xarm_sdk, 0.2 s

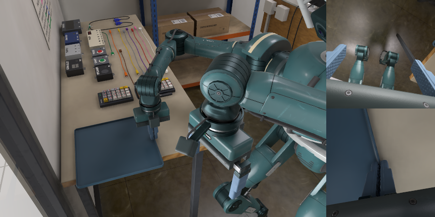R 430 -306 818, 0 1 -100, -96 27 1, 3. L 479 41 1047, 0 0 -100, 0 -100 0, 110. Base. Camera 714 264 1465, -38 -67 -64, -85 53 -4
right.set_servo_cartesian([430.1, -305.9, 818.1, 179.7, 0.2, -105.4])
right.set_gripper_position(23)
left.set_servo_cartesian([479.2, 41.1, 1047.1, -180.0, -0.1, 0.1])
left.set_gripper_position(850)
base.move(0.0, 0.0, 0.0)

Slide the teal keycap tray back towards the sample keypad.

right.set_servo_cartesian([447.8, -320.8, 818.5, 180.0, 0.2, -105.5])
right.set_gripper_position(26)
left.set_servo_cartesian([479.1, 41.2, 1047.2, -180.0, 0.0, 0.1])
base.move(-0.2, 0.0, 0.0)
